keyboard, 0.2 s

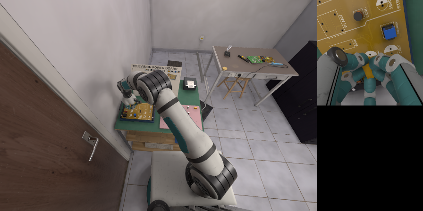R -216 800 551, 1 100 1, -97 1 -23, 15, tips 0 -18 146, 9 -3 145, 5 8 146, -12 16 145, -12 -4 146. Base. Camera 896, 0 82 58, 100 0 0

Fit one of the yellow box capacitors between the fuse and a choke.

> a36 f8 w10 x15 thumb 0 -1 1 index 2 0 2 middle 1 2 2 ring -1 2 2 little -1 -1 2
